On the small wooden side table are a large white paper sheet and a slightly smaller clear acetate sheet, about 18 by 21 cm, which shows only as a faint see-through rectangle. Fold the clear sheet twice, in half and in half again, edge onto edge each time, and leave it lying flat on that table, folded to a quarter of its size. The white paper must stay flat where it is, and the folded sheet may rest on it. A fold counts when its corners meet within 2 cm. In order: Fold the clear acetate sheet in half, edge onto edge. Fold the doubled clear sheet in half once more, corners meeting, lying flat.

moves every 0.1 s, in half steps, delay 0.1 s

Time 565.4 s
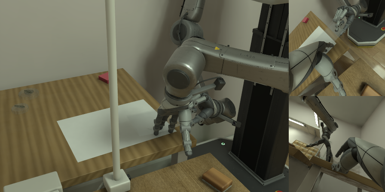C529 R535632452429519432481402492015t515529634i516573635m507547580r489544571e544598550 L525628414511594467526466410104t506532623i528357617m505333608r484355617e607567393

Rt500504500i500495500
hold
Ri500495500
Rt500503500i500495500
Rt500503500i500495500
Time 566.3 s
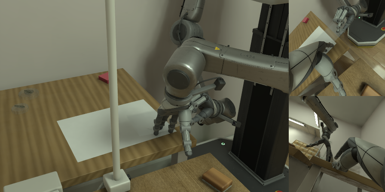C529 R535632452429519432481402492004t516535634i517563636m507547580r489544571e544598550 L525628414511594467527466410104t506532623i528357617m505333608r484355617e608567393

Rt500503501i500495500
Rt501503500i501495499
Rt501504500i501494498
Rt501505500i501495499
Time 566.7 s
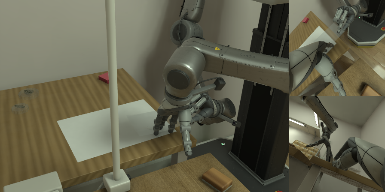C529 R535632452429519432481402492000t517539635i518556636m507547580r489544571e544598550 L525628414511594467527466410104t506532623i528357617m505333608r484355617e608567393

Ri500497499
Rt501506500
Rt501504499i500498500
Rt501509497i501493498m500500499r500500499
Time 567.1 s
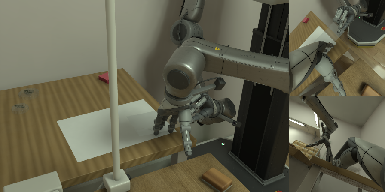C529 R535632452429519432481402492000t517540635i518556636m507547580r489544571e544598550 L525628414511594467527466410104t506532623i528357617m505333608r484355617e608567393

Rt501513495i502488496m500500496r500500497
Rt502515495i503486495
Rt502515495m500500497r500500497
Rt502515495i502487495m500500497r500500497
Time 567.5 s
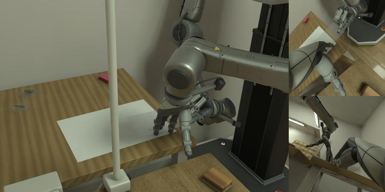C529 R535632452429519432481402492000t517541635i518556636m507547577r489544569e544598550 L525628414511594467527466410104t506532623i528357617m505333608r484355617e608567393

Rt502514495m500500497r500500497
Rt502514495m500500497r500500497
Rt501514495m500500497r500501497
Rt502514495m500500497r500501497
